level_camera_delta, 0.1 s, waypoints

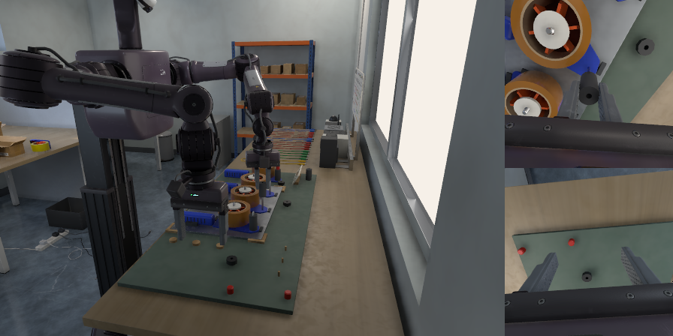R -112 373 637, 0 100 0, -97 0 23, 84. L 31 431 1075, 0 100 0, 99 0 11, 23. Base. Camera 551, 0 32 95, 100 1 0

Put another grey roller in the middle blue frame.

R500500500500500500500 L500516500500500500477 B500499500
